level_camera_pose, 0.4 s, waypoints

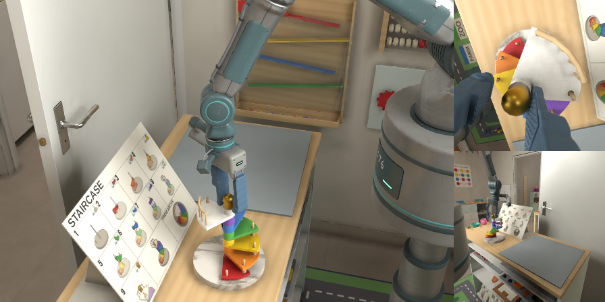R -11 844 1054, 6 100 -6, -67 8 74, 41. Base. Camera 1044, 0 56 83, 100 1 0
R497711514506600494433508574041 B500500500

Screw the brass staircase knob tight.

R495710512508600499402509519045
